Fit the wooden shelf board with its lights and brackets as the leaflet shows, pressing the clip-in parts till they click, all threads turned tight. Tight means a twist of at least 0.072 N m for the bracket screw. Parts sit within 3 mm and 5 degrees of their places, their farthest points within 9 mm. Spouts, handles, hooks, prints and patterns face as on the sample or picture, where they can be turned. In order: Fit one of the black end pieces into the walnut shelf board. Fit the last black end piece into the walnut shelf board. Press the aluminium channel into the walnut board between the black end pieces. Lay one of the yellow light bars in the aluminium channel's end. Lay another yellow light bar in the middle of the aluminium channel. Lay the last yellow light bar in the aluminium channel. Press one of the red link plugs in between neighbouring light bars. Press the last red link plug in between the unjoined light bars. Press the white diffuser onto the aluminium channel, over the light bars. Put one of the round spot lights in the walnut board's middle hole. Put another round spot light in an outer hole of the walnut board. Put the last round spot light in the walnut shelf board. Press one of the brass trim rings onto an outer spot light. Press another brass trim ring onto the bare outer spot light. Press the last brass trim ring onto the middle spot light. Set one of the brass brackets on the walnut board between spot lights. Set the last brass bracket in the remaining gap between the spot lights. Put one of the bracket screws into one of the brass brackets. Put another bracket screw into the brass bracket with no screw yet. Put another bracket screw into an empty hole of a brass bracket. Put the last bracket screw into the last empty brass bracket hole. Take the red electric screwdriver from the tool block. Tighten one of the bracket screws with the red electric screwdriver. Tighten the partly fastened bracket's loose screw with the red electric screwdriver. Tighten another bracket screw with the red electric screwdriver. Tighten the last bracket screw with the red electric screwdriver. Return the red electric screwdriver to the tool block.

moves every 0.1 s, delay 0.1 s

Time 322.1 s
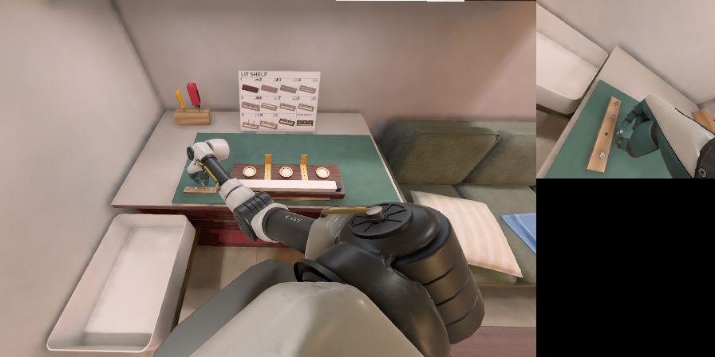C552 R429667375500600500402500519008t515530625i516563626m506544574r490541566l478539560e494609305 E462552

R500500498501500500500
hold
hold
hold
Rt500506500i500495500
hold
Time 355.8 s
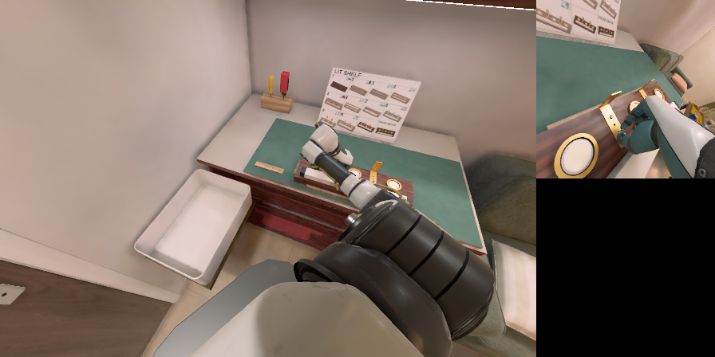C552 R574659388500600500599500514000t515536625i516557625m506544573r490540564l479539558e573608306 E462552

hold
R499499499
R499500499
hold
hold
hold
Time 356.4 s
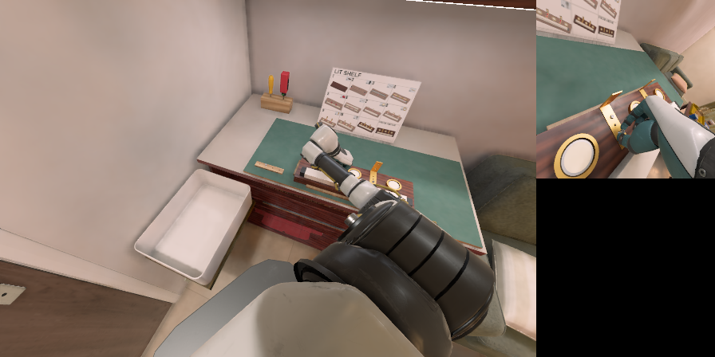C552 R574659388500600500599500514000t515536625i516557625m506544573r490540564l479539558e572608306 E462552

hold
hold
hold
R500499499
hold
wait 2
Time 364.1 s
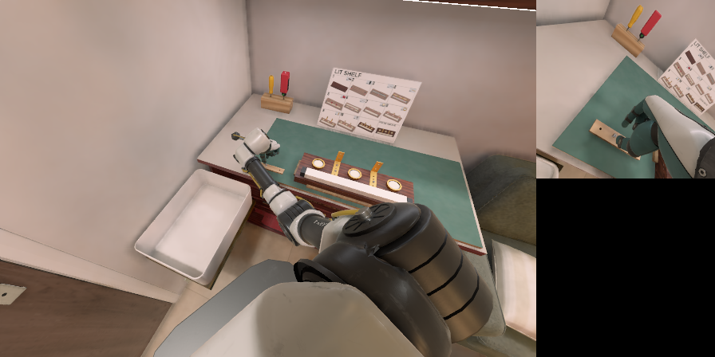C552 R498661403500600500538500592008t514531625i515563625m506544574r490540566l479539559e521620306 E462552

R500517497
R500513498
R500508499
hold
hold
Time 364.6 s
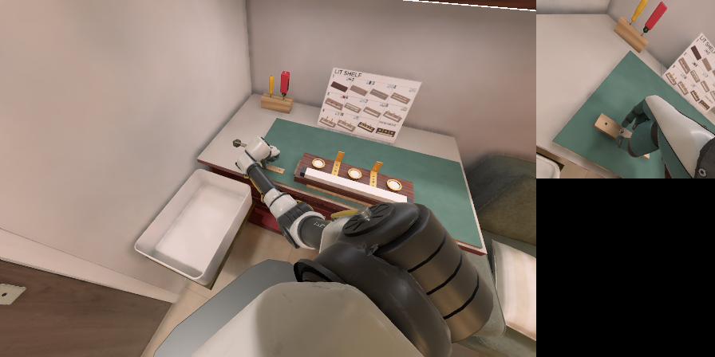C552 R498668402500600500538500592008t514531625i515563625m506544574r490540566l479539559e521621305 E462552

R500498499
R500498499500499500500
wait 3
Rt500506500i500495500
hold
Rt501507500i501495500
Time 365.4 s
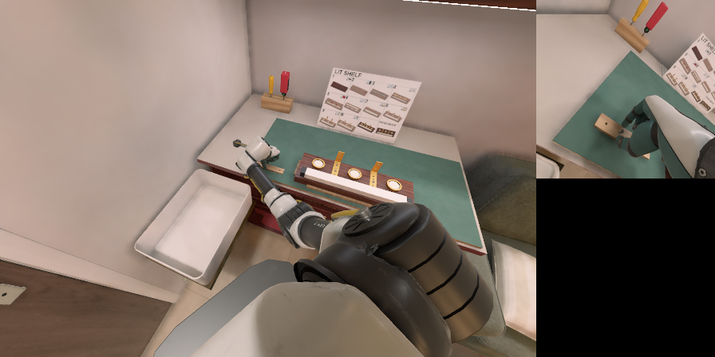C552 R498668402500600500537500593004t514533625i515561626m506544574r490540566l479539559e521621305 E462552

Rt501506500i501494500
Rt500502499i500498499
Rt500502499i500498499r500500499
Rm500500499l500500499
Rr500500498
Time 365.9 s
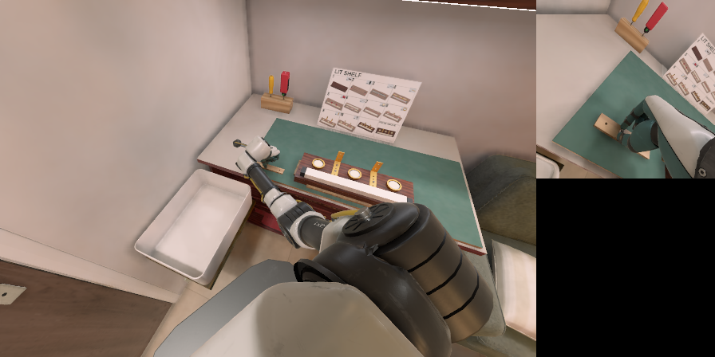C552 R498668402500600500537500593000t515537625i516558626m506544574r490540566l479539559e521621305 E462552

Rm500500498
hold
hold
R500486498
R500473498
R500458499
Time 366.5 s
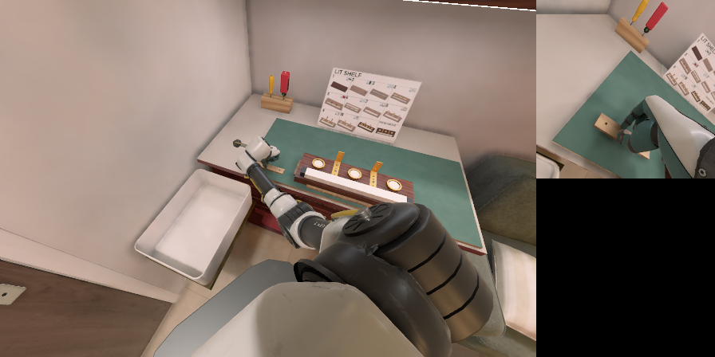C552 R498667402500600500537500593000t515537625i516558626m506544572r491540564l479539558e521621305 E462552

R499452499
R499453499
R500462498
R500477498
hold
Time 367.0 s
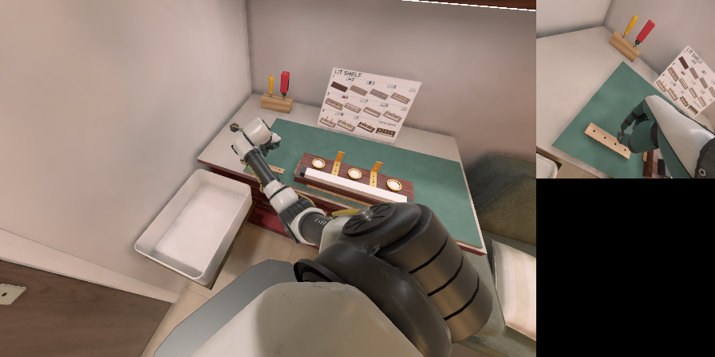C552 R498648402500600500537500593000t515537625i516558626m506544572r491540564l479539558e521619308 E462552

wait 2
R500498499
hold
B501499496
B503497484
B505494466
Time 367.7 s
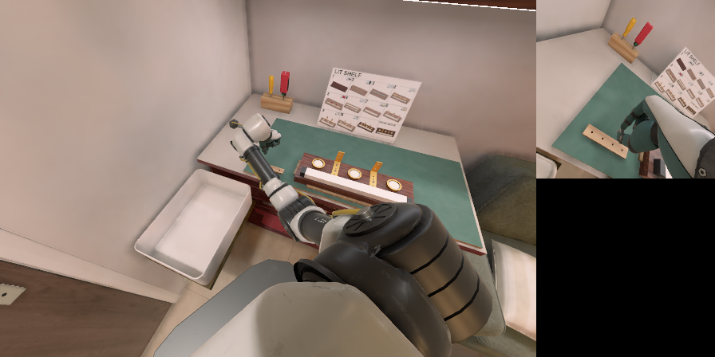C552 R498645402500600500537500593000t515537625i516558626m506544572r491540564l479539558e521619308 E462552

B508491449
B510489438
B511488432
B510488433
B510489438
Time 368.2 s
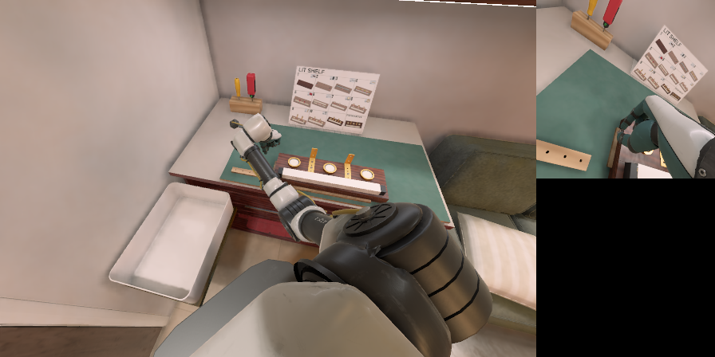C552 R498646402500600500537500593000t515537625i516558626m506544572r491540564l479539558e522619308 E462552

B508491448
B506494462
B503497481
hold
hold
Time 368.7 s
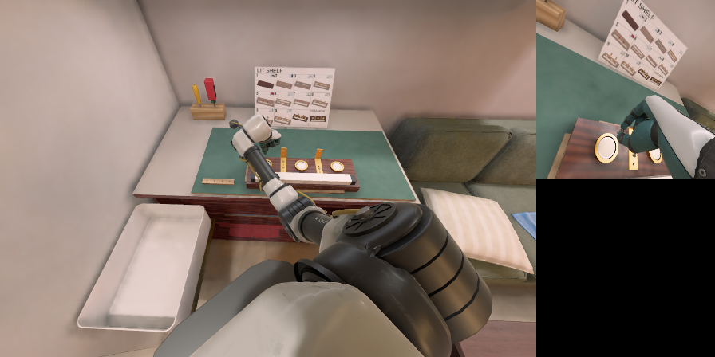C552 R498646402500600500537500593000t515537625i516558626m506544572r491540564l479539558e521619307 E462552

hold
hold
hold
R507491499500503500500
R516484498500508500500
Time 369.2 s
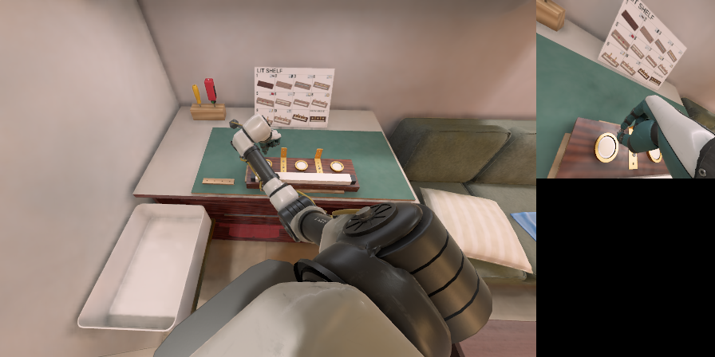C552 R498645402500600500537500593000t515537625i516558626m506544572r491540564l479539558e521619308 E462552

R532483497500517500500
R546489496500524500500
R556495497500528500500
R558497497500529500500
R558498497500529499500
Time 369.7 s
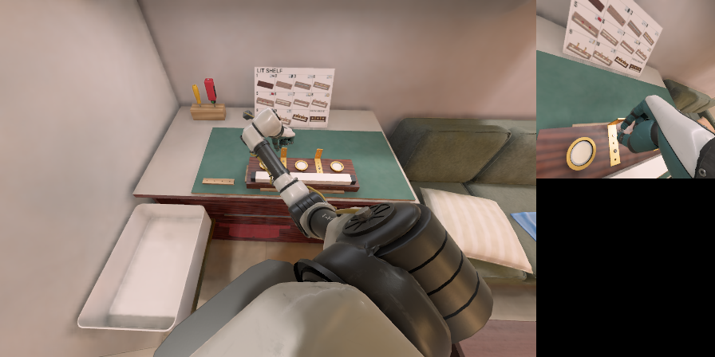C552 R514641401499600500562500578000t515537625i516558626m506544572r491540564l479539558e530617311 E462552

R557497496500529499500
R556497496500529499500
R556499496500528500500
R555506497500528500500
R551514497500526500500
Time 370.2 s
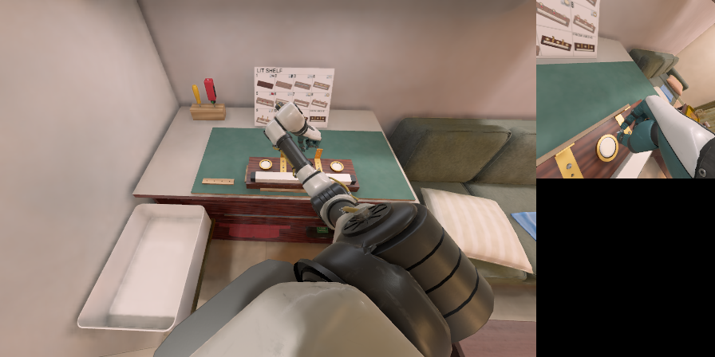C552 R544641400500600500593500536000t515537625i516558626m506544572r491540564l479539558e548611316 E462552

R536524498500519499500
R522531498500511499500
R508530498
R502521498
R499510498
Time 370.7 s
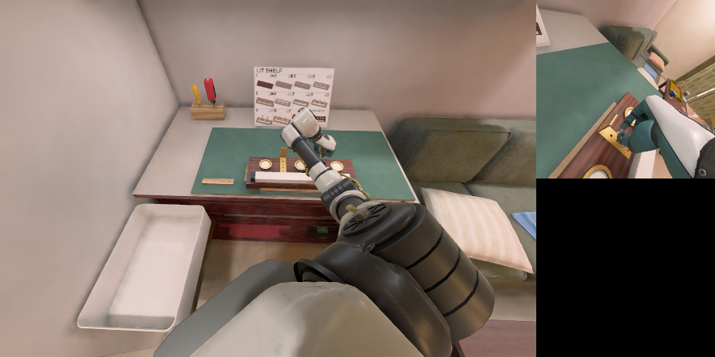C552 R558654400500600500599500514000t515537625i516558626m506544572r491540564l479539558e549611316 E462552

R499502499500500500500
hold
hold
hold
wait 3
R499501499
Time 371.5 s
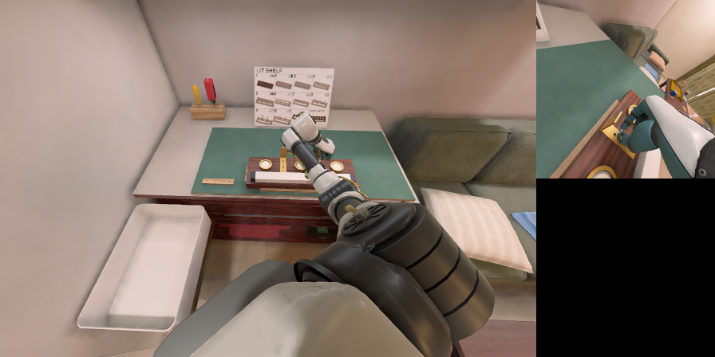C552 R557656400500600500599500514000t515537625i516558626m506544572r491540564l479539558e549611316 E462552

R498503499
R498504499
R499502499
R499501499
R500500498
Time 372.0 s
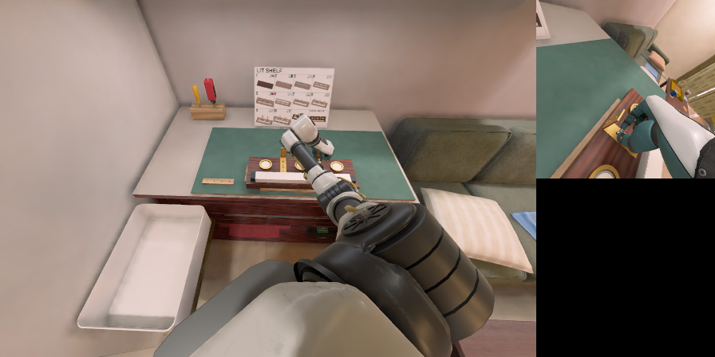C552 R557658400500600500599500514000t515537625i516558626m506544572r491540564l479539558e548611316 E462552

R500500498
R500500499
R500500499
hold
hold
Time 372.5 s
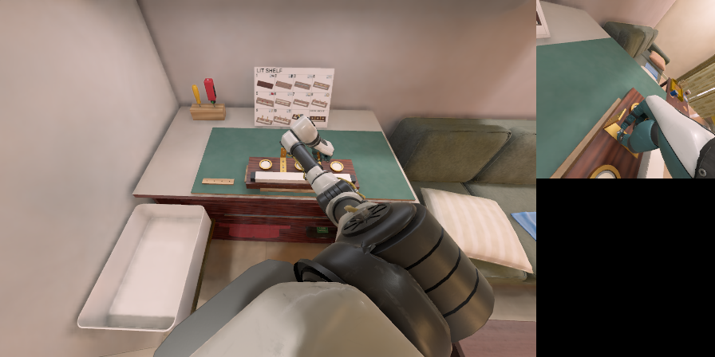C552 R557659400500600500599500514000t515537625i516558626m506544572r491540564l479539558e547612316 E462552

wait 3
R499499499
hold
R499500499
hold
R500499499
hold
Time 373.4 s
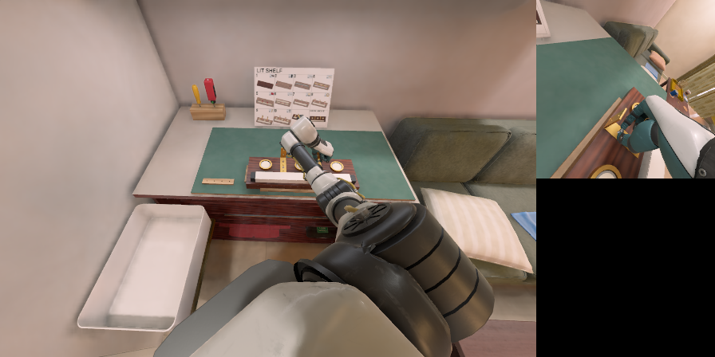C552 R557659400500600500599500514000t515537625i516558626m506544572r491540564l479539558e547612316 E462552

hold
Rt500501500i500499500
Rt501500500i500499500
Rt500498500i500502500
Rt500496500i500504500
hold
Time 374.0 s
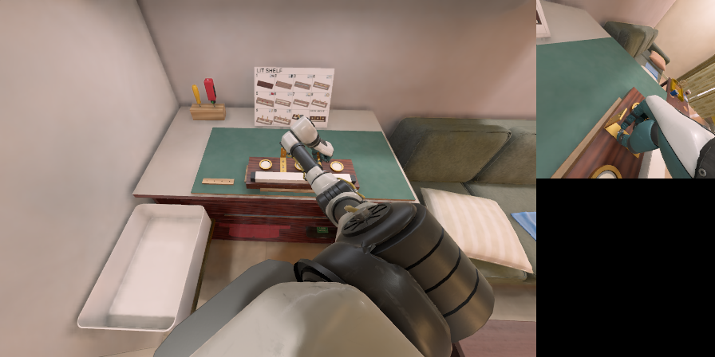C552 R557659400500600500599500514002t515535625i516559626m506544572r491540564l479539558e547612316 E462552

Ri500502500m500500501r500500501
Rl500500501
Rm500500502r500500502
R500493498
R499484498
R500472499
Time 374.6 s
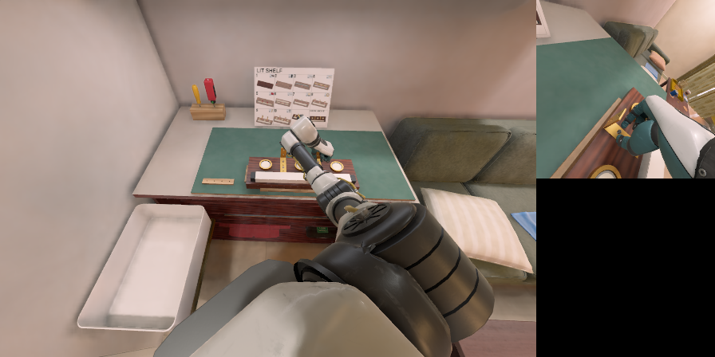C552 R557658400500600500599500514005t515532625i516561626m506544574r491540566l478539559e547612316 E462552

R500465499
R500465499
R499472498
R499483498
hold
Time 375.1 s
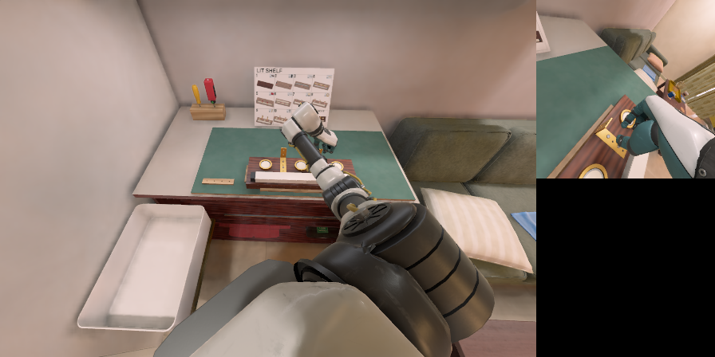C552 R557645400500600500599500514005t515532625i516561626m506544574r491540566l478539559e551609318 E462552

R500496499
hold
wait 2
Rt500495500i499506501m500499504r500500501
Rt500482502i499521502m499504522r500498512l501498505
Rt500467501i502533501m498528544r498511540l501501526
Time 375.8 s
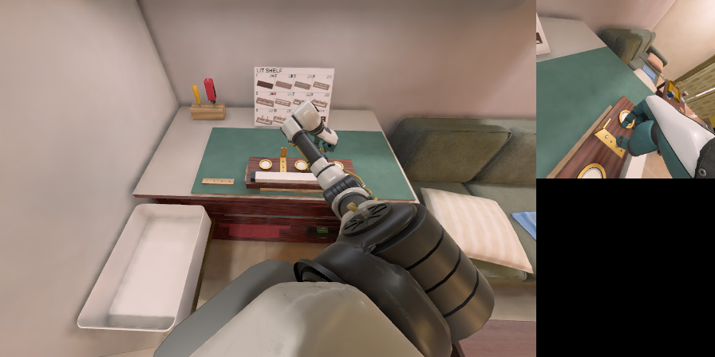C552 R557644400500600500599500514015t515526626i515569627m506543582r491539569l479538561e551608318 E462552

Rt500463498i503535498m496552544r496544553l497524546
Rt501473496i506524496m499551526r497561540l492560538
Rm500535506r499549514l492561515
Rm501517500r501526500l497535497
Rr500513498l500514493
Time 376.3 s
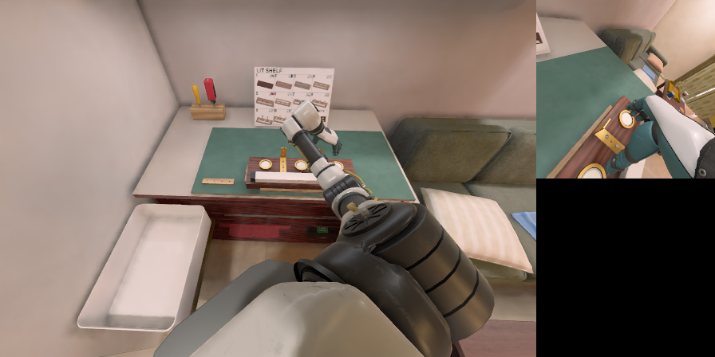C552 R557644400500600500599500514096t515488623i521606624m504603625r487600623l472597606e551608318 E462552

R499496499t500505501i500492501m500493500r500496499l501494503
R499484499t500511501i500485501m500489499r500490499l500489503
R500472499t500515501i500486501m500489500r500489500
R500474499t500512500i500488500m500488500r500488500
Rt499511500i500495500m500489500r500495500l499501499
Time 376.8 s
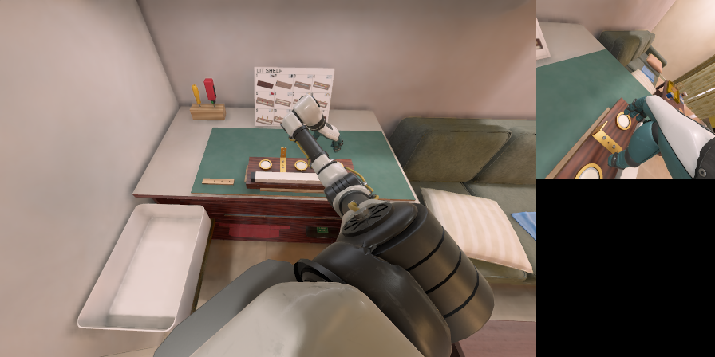C552 R557637400500600500599500514073t516503625i521589626m504592625r487591622l473584611e552607320 E462552

Rt499505500i500496500m500495500r500496500l499503499
Rt500502500i500499500r500497500
Rt500501500i500498500m500501500
Ri500500499m500499500 B501499503
Rt500501500i500499500 B506494511
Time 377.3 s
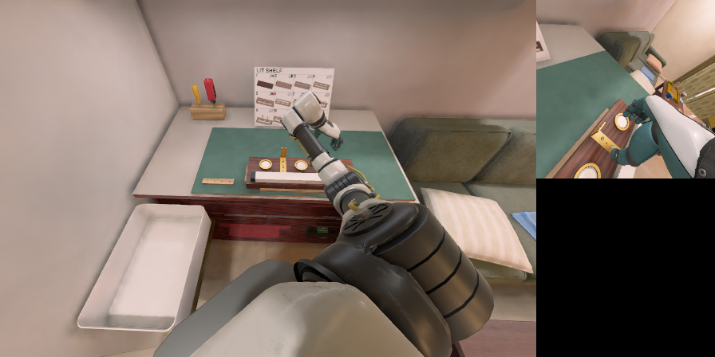C552 R557636400500600500599500514063t515508624i521585625m504587625r488585622l473583611e552606320 E462552

Rt500502500 B513488523
Ri500499500 B520481536
Rt500501500i500499500m500499500 B527476548
B533471558
Rm500499500 B538467566
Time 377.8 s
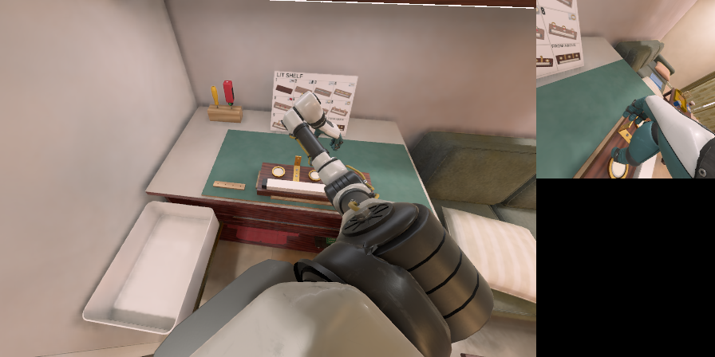C552 R557636401500600500599500514060t515510624i521584625m504585625r488585622l473583611e553606318 E462552

B542464572
B544462577
B546461581
B545462579
B545463577
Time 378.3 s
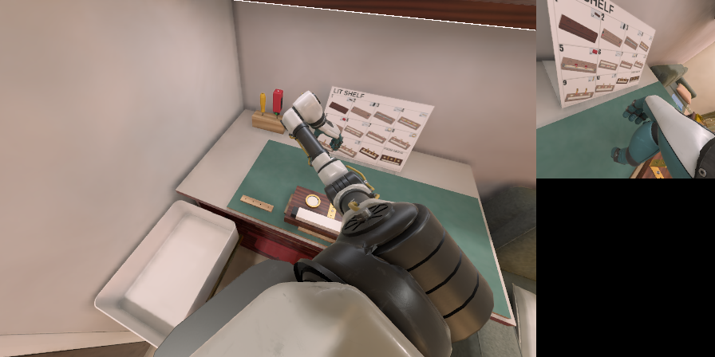C552 R557636400500600500599500514059t515510624i521584625m504585625r488585622l473583611e554606315 E462552

B542465572
B538468567
B533471560
B527476549
R501497497501500500500 B521481537
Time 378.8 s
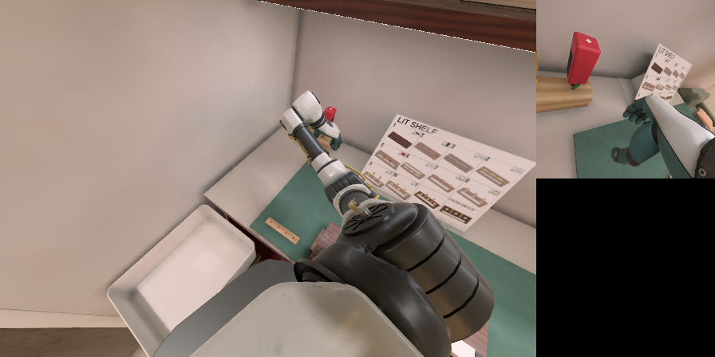C552 R557636399500600499599500514059t515510624i521584625m504585625r488585622l473583611e552606318 E462552

B514487525
B507493513
hold
hold
R500498498
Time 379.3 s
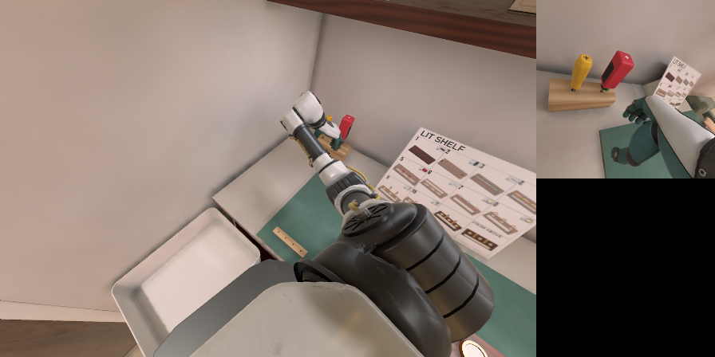C552 R557636399500600500599500514059t515510624i521584625m504585625r488585622l473583611e553607319 E462552

hold
hold
hold
hold
hold
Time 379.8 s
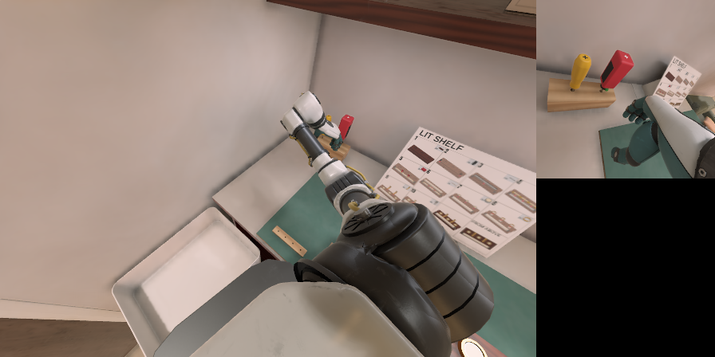C552 R557636400500600500599500514059t515510624i521584625m504585625r488585622l473583611e553607319 E462552

R500485498
R502471501500498500500
R509456509500492500500
R517452517500485500500
R527458527500477500500
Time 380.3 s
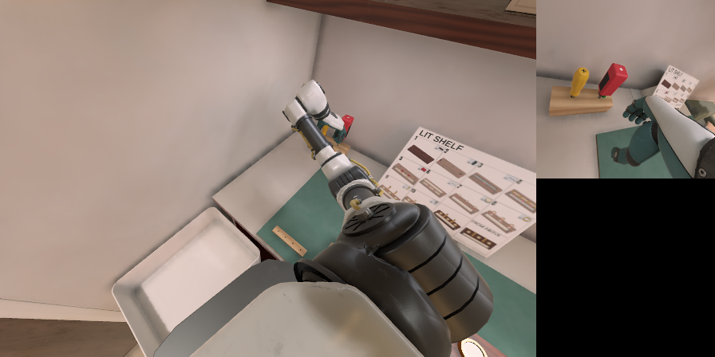C552 R560623403500600500597500523059t515510624i521584625m504585625r488585622l473583611e557601323 E462552

R532469534500472500500
R536476538500468500500
R536479538501468500500
R533482534501471500500
R528488529501475500500
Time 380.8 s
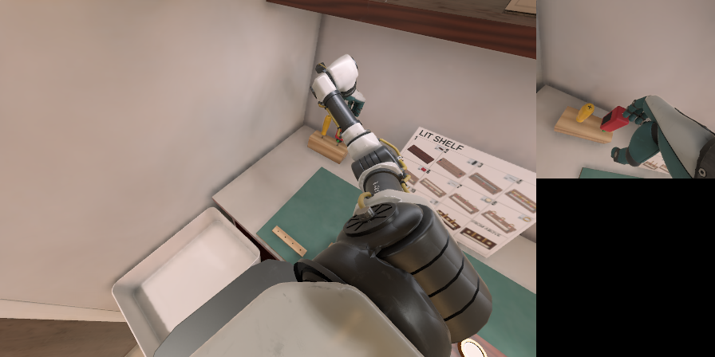C552 R576612421500600499575501566059t515510624i521584625m504585625r488585622l473583611e568588327 E462552

R519497520501482500500
R511504512501489500500
R504506504
hold
hold
